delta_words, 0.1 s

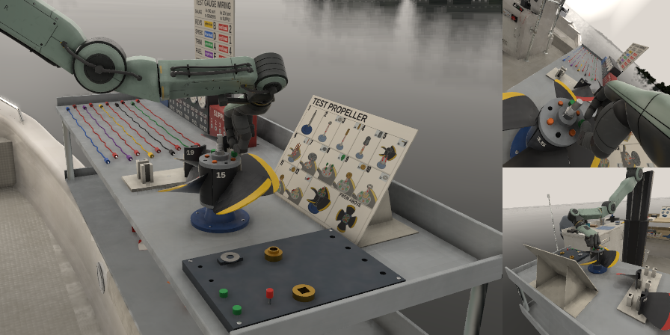R -32 405 1289, -5 99 12, -34 -13 93, 0, tips 22 43 129, 24 68 131, 8 53 89, -13 48 79. Base. Camera 1466, 0 33 94, 100 -1 0

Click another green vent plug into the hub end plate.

R down 1 open 1t500503498i500498498m500500499r500500499 B500500500
